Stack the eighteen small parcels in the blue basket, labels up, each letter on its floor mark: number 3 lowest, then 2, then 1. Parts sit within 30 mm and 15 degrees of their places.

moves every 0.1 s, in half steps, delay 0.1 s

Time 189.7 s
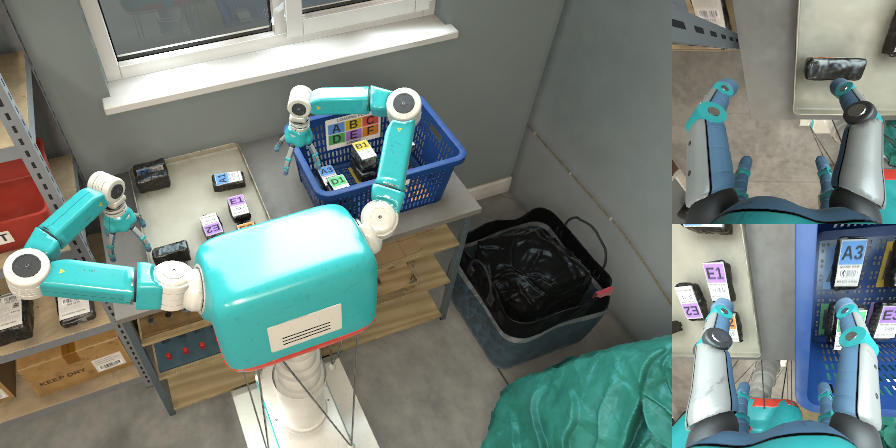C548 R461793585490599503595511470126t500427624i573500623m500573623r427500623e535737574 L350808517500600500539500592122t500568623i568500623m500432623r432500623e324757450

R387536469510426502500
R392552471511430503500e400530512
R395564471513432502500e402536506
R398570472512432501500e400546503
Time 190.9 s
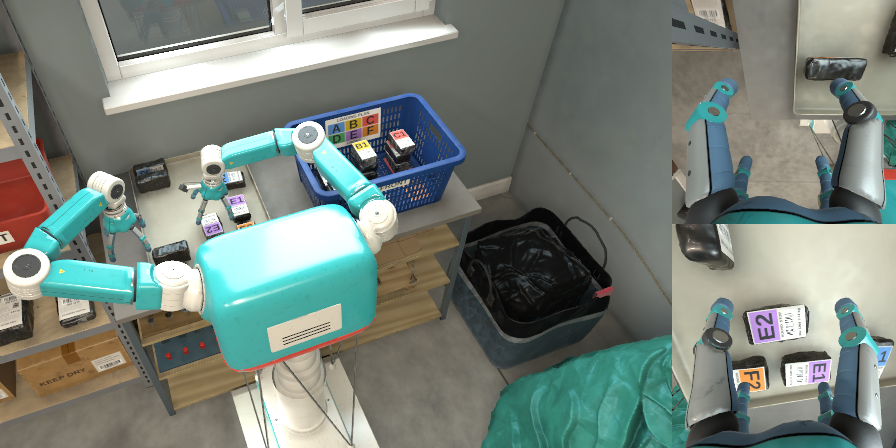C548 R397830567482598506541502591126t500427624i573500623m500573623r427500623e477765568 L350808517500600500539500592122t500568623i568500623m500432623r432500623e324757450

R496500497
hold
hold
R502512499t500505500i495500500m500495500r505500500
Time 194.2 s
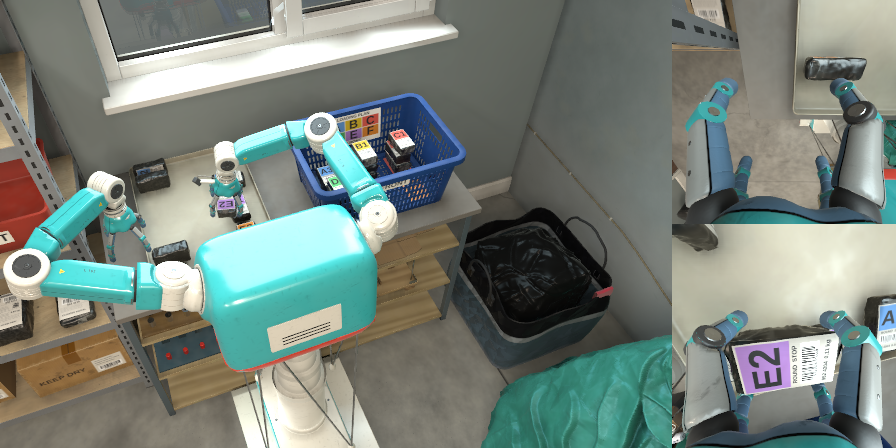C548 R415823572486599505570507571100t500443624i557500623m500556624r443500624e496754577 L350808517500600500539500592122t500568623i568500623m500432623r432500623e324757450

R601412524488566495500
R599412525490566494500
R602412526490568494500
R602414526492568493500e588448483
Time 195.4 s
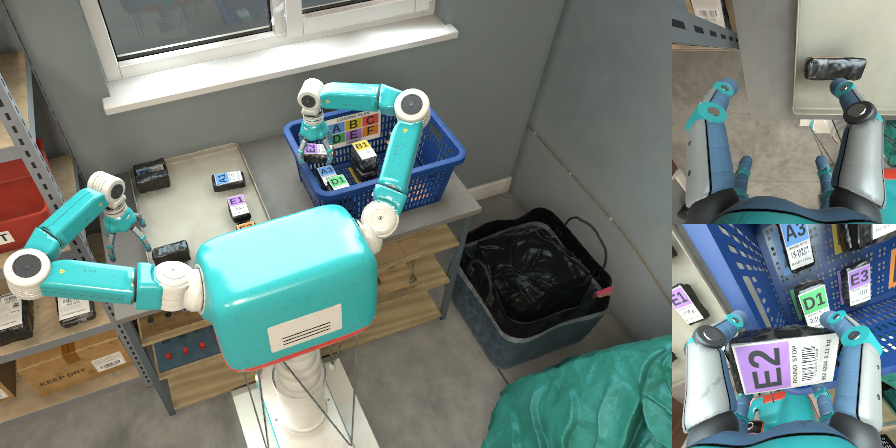C548 R488793591505600497560494420100t500443624i557500623m500556624r443500624e556736568 L350808517500600500539500592122t500568623i568500623m500432623r432500623e324757450

R610560529502574487500m502480500e565528482
R607572528502570487500m502480500
R602578528505568488500m502480500
R600580527507568487500m502480500
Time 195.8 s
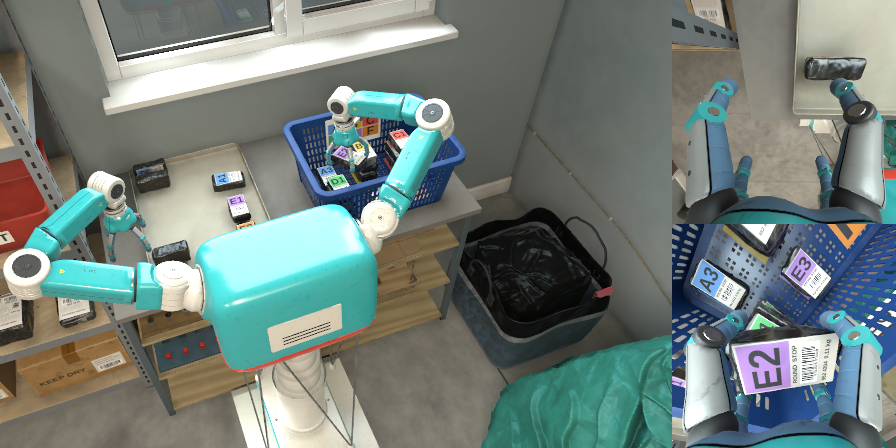C548 R512808598511599494508493401100t500443624i557500623m500556624r443500624e569744564 L350808517500600500539500592122t500568623i568500623m500432623r432500623e324757450

R591580523507560487500m502480500
R575580519506550490500m502480500
R552568513505536493500m502480500e510518502
R531548507504520495500m502480500
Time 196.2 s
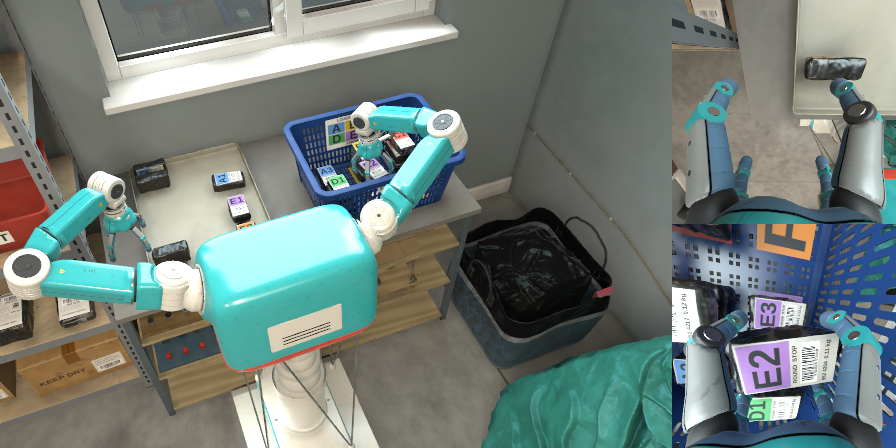C548 R531826603516598492466498406100t500443624i557500623m500556624r443500624e575750563 L350808517500600500539500592122t500568623i568500623m500432623r432500623e324757450

R513524502m502480500
R504508500500502500500m503480500
Rm503480500
Rm503480500
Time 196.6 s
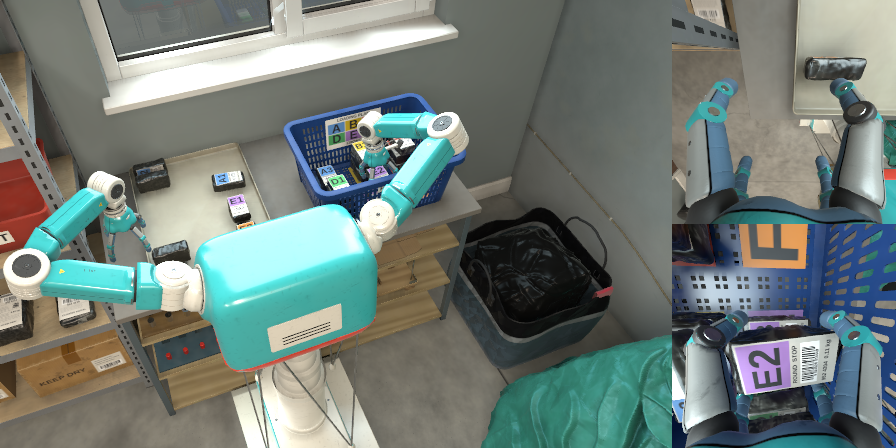C548 R534831604517598492460500408100t500443624i557500623m500556624r443500624e575751563 L350808517500600500539500592122t500568623i568500623m500432623r432500623e324757450

Rm503480499
R499496498m503480499
Rm503480499
R497496499m503480500
Rm503480500
Rm503480500
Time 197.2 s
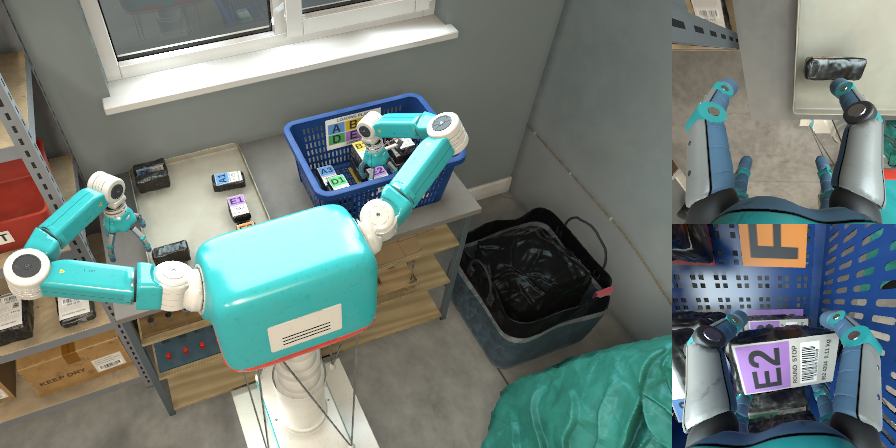C548 R533831604517598492460500408100t500443624i557500623m500556624r443500624e575751564 L350808517500600500539500592122t500568623i568500623m500432623r432500623e324757450

Rm503480499
Rt501511501m503480499
R502500499t501511501m504480499
R502512499500504500500t501511501i478500500m504480500
R504526498499508503500t501511501m504480500
R504536500499510503500t501511501m504480500
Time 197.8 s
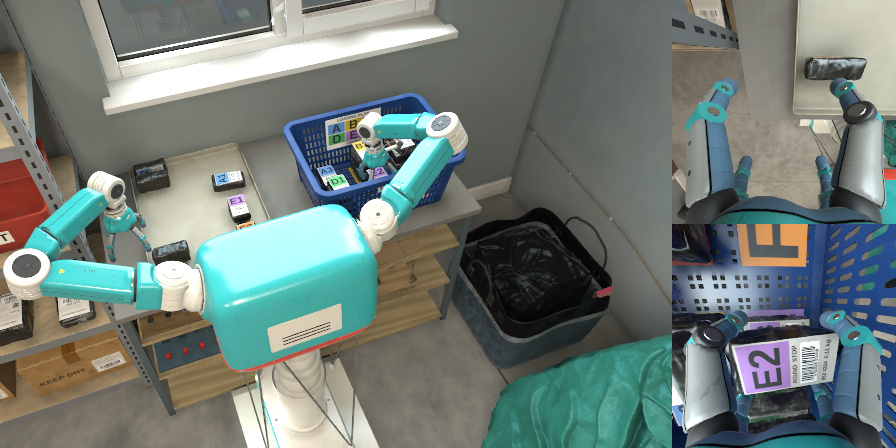C548 R533834604516598491457499410100t500443624i557500623m500556624r443500624e575752564 L350808517500600500539500592122t500568623i568500623m500432623r432500623e324757450

R504538500499510503500t501511501m504480499r519500500
R504528498501506502500t501511501m504480499
R501514497t501511501m504480499
Rt501511501m504480500
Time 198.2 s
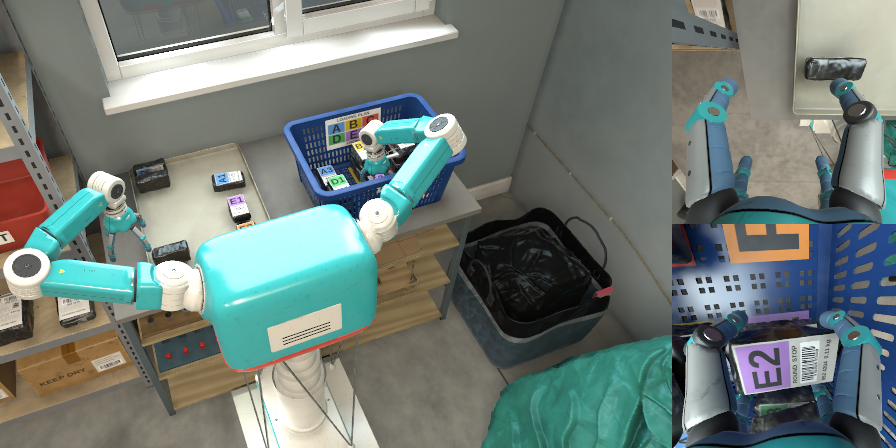C548 R534841604514599491453498412100t500443624i557500623m500556624r443500624e574754566 L350808517500600500539500592122t500568623i568500623m500432623r432500623e324757450

Rm504480500
Rt501512501m504480500
Rt501512501m504480500
Rt501508501i485500501m503486500r513500501 L499496503t500495500i496500500m500504500r505500500
Rt500502500i496500500m501496500r504500500 L498494517503500501500t500488500i489500500m500511500r512500500
R500496500t500499500i501500500m500501500r499500500 L496490536508500503500t500488500i489500500m500511500
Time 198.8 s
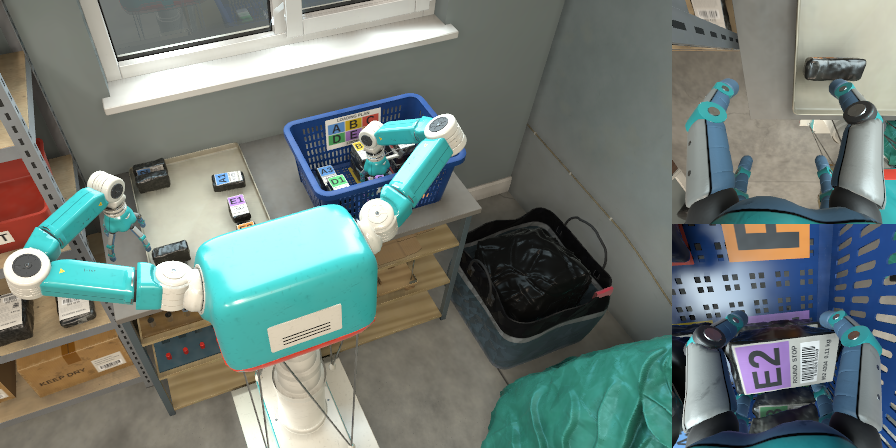C548 R534841604514599491453498412101t500442624i557500623m500556624r442500624e574754566 L350808519500600501539500592113t500563623i564500624m500436624r437500624e324757451

Rt500498500i502500500m500502500r498500500 L492486567512500505500t500491500i489500499m500510499r511500499
R500492500t500497500i503500500m500503500r497500500 L486486595514498506500t500495500i490500500m500510500r504500500e499500571
R500482500t500496500i504500500m500504500r496500500 L483490615517498507500t500496500i496500500m500504500r505500500
R499464498t500487500i514500500m500514500r487500500 L483494624520500508500t500495500i496500500m500505500r504500500
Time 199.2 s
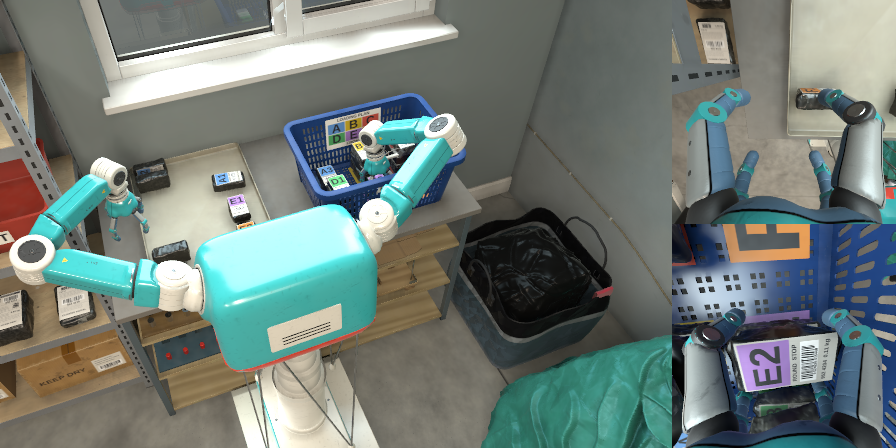C548 R534840604514599491453499412108t500439624i560500623m500560624r439500623e574754565 L347806538495599511539492592092t500553623i552500623m500448623r446500623e324758465

R489440497 L484500626520500508500t500503500i495500500m500505500r507500500
R475418495t500492499m500509499e496472488 L484506626521498509500t500497500i485500499m500514499r515500499
R451406492501498502500e484464495 L482512626521498509500t500500501i499500500m500501500r501500500
R428404488502498504500 L482518626520500508500t500493500i493500500m500507500r506500500
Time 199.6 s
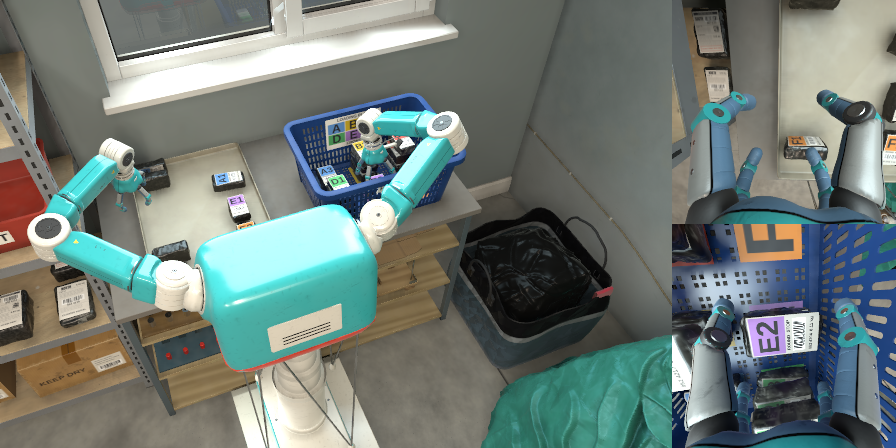C548 R528824603514599491454499411126t500427623i573500623m500572623r427500623e574748563 L343807567489596525539481590081t500551623i543500623m500456623r457500623e327762485

R412408487502498504500i499500500 L484524626520500508500t500499500i506500500m500494500r493500500
R402412486500498504500 L483530624520498508500i505500500r495500500
R397414484500498504500 L482536622521498509500
R395416485502498504500e427456516 L482540617520500508500
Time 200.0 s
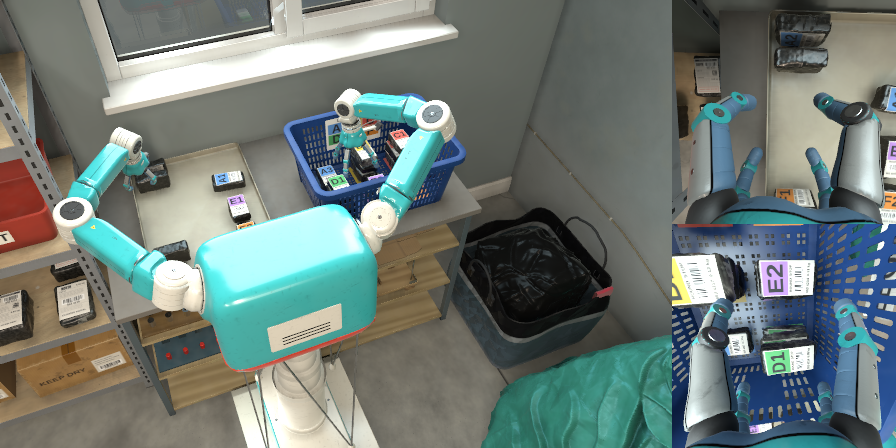C548 R507805600511599493455498411126t500427623i572500623m500572623r427500623e563740567 L339814594483591537539471587085t500550623i548500623m500452623r451500623e335769503

R391428485502498504500e420458515 L485542609519500506500
R385444483503498505500e413466516 L486542595517498507500
R380466481503498505500 L490532568512500505500
R375484482503498505500 L494520539508500503500
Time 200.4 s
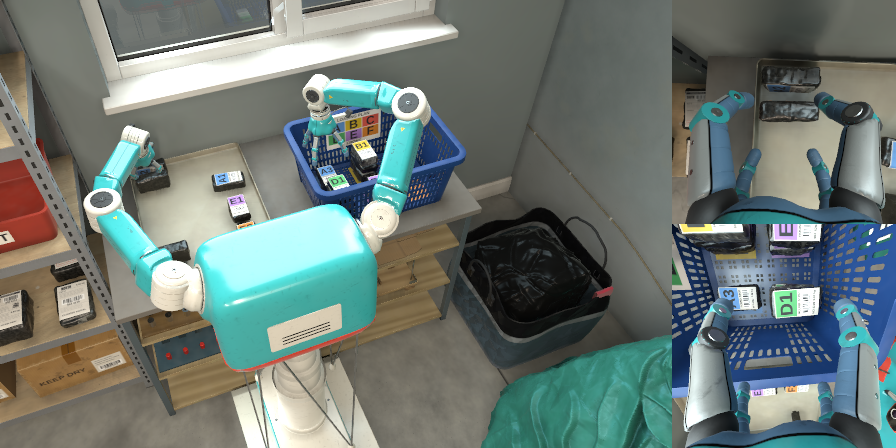C548 R482793597508600495457499410126t500427623i572500623m500572623r427500623e544733570 L337823615480586547541464584086t500550623i549500623m500451623r451500623e347776517

R372496479503498505500 L498508517
R372506479503498505500 L500502504503500501500
R377522481503498505500
R383538484503498505500
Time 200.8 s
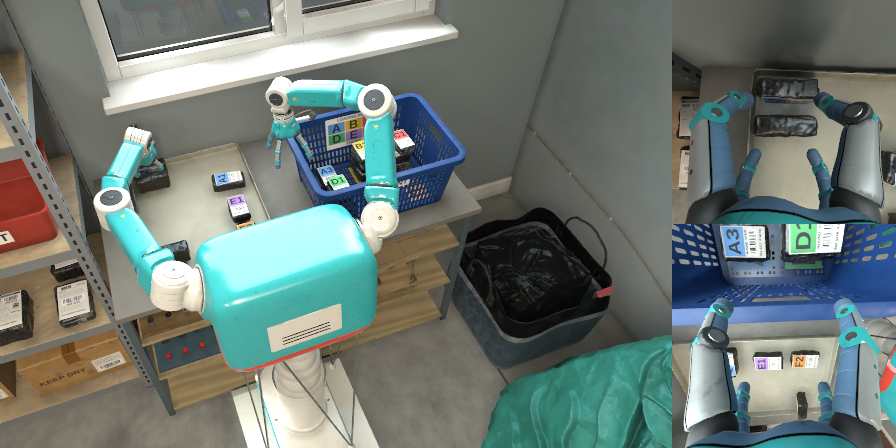C548 R454795593505600496458499409126t500427623i572500623m500572623r427500623e520734573 L336824618479585549541462583086t500550623i549500623m500451623r451500623e349778519

R393560486505498504500e402532502
R402578486505498504500e407540499 L501496497
R407588485503498505500
R412590487503498505500
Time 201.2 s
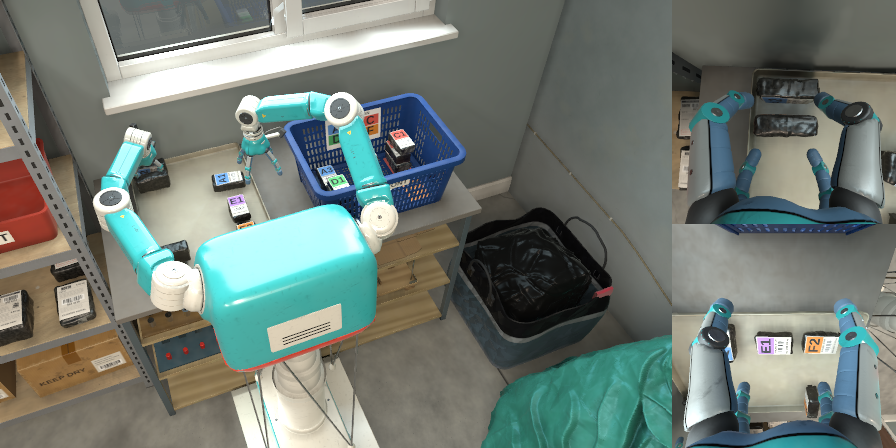C548 R431811590502600498460499409126t500427623i572500623m500572623r427500623e499743573 L336824618479585549541462583086t500550623i549500623m500451623r451500623e349778519

R418586489
R426574489504498503500
R447554489
R469532493
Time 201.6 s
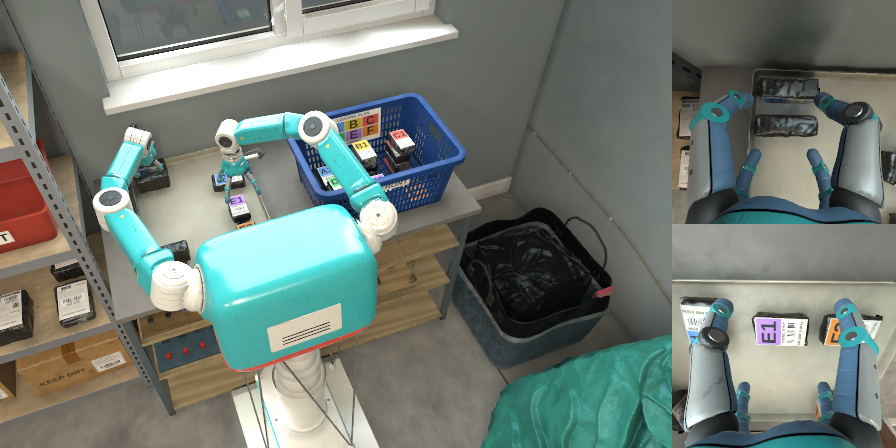C548 R416828588501600500461500408126t500427623i572500623m500572623r427500623e483756571 L336824618479585549541462583086t500550623i549500623m500451623r451500623e349778519

R486512498501500502500
hold
hold
hold
R501496497
